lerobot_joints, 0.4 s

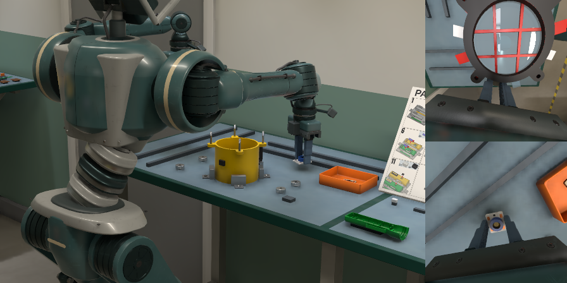R joints 89 15 -109 49 -78 74 58, 611 -150 33, 1 -1 -100, -43 -90 0, 35. L joints 99 45 -90 88 96 -97 117, 511 241 199, 0 1 -100, -96 29 0, 15. Torso joints 357. Base. Camera -1089 -1207 659, 74 61 -28, 64 -77 1
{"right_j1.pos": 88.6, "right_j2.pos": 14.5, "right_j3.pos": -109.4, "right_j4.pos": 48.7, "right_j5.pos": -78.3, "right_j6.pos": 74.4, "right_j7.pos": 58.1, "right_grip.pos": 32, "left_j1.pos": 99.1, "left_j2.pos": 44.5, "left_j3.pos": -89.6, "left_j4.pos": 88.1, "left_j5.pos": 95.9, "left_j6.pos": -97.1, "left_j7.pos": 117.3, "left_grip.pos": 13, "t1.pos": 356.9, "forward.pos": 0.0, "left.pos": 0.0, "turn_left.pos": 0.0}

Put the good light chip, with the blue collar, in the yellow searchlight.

{"right_j1.pos": 96.6, "right_j2.pos": 17.2, "right_j3.pos": -105.7, "right_j4.pos": 54.0, "right_j5.pos": -77.0, "right_j6.pos": 82.8, "right_j7.pos": 34.7, "right_grip.pos": 29, "left_j1.pos": 99.1, "left_j2.pos": 44.6, "left_j3.pos": -89.5, "left_j4.pos": 88.1, "left_j5.pos": 96.1, "left_j6.pos": -97.1, "left_j7.pos": 117.3, "left_grip.pos": 0, "t1.pos": 356.9, "forward.pos": 0.1, "left.pos": -0.1, "turn_left.pos": 0.0}
